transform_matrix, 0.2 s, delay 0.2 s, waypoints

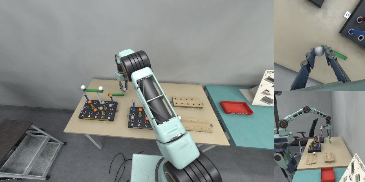R 609 290 110, -1 0 -100, -70 72 1, 29. Base. Camera -1 140 757, 67 5 -74, 7 -100 0
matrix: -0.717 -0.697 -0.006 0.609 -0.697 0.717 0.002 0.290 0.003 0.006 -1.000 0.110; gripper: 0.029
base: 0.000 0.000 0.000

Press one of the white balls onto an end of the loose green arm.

matrix: -0.714 -0.700 0.000 0.609 -0.700 0.714 0.003 0.290 -0.002 0.002 -1.000 0.110; gripper: 0.000
base: 0.008 0.054 0.001
